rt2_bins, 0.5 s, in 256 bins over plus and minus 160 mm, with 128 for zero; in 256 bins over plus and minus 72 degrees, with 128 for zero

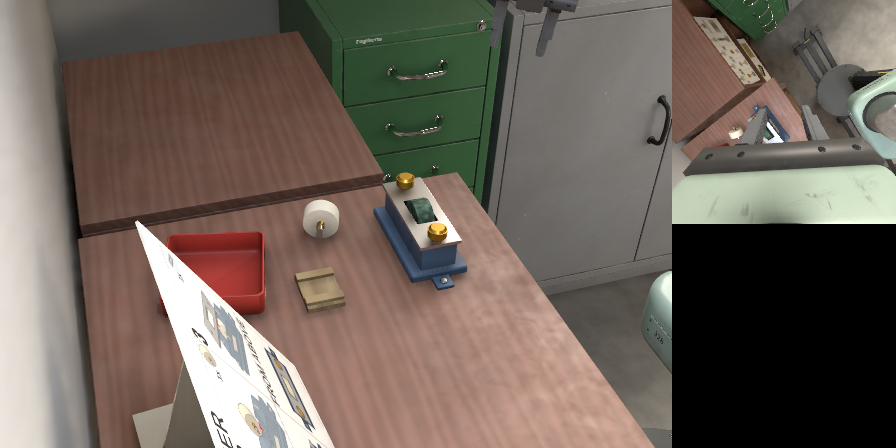R 286 -265 258, -1 -22 -97, -86 50 -10, 49. Camera 806 679 774, -22 -76 -61, -96 28 0

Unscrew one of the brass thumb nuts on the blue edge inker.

0 166 130 108 139 114 36 153
